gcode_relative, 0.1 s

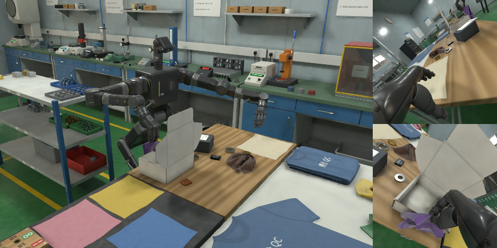R 443 -459 974, 0 0 -100, 100 7 0, 0, tips 12 36 125, 21 48 125, 5 53 126, -12 47 122, -28 48 109. L 648 302 880, 12 -33 -94, -37 86 -35, 96, tips 15 10 123, 21 -102 126, 4 -103 125, -13 -104 122, -28 -102 103. Base. Camera 1577 -1503 1659, -61 70 -36, 75 66 1

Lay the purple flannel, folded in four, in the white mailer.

T1 G91 G1 X9.0 Y-0.1 Z-0.1
